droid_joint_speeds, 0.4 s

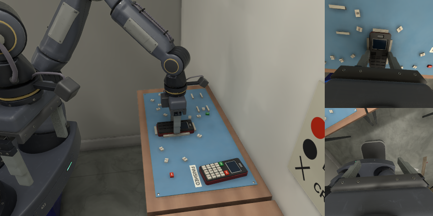R joints -15 -2 21 114 -16 80 41, 285 -120 218, 0 0 -100, 0 -100 0, 110. L joints -2 33 -5 98 -23 51 29, 479 241 27, -1 0 -100, 29 -96 0, 53. Torso joints 523. Base. Camera 559 -406 533, -15 81 -56, 99 17 -3

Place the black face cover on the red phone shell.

[0.00, 0.00, 0.00, 0.00, 0.00, 0.00, 0.00, 0.00, 0.00, 0.00, 0.00, 0.00, 0.00, -0.01, 0.00, 0.39, 0.000, 0.000, 0.000, 0.000]
